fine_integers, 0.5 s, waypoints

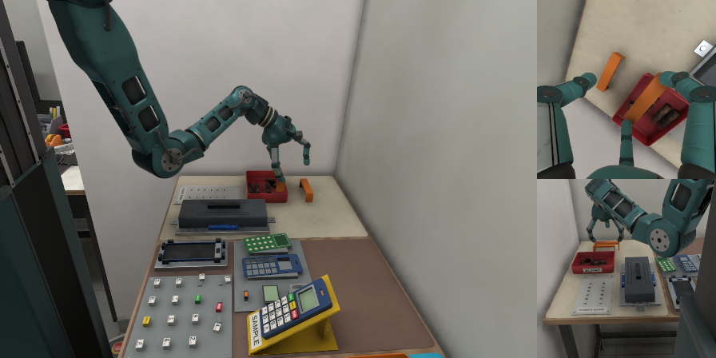R 494 240 101, 35 0 -94, -94 5 -35, 97, tips 0 -54 153, 50 29 152, -50 29 153. Base. Camera 280 -575 496, 17 87 -46, 99 -16 5
49393,24030,10120,-19723,20738,-3503,9669,0,-5433,15259,5025,2901,15247,-4987,2879,15258,0,0,0

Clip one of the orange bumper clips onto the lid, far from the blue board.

37995,19263,11133,-19495,20753,-3162,8145,0,-5451,15259,4094,2384,15155,-4204,2389,15163,5,-1,0
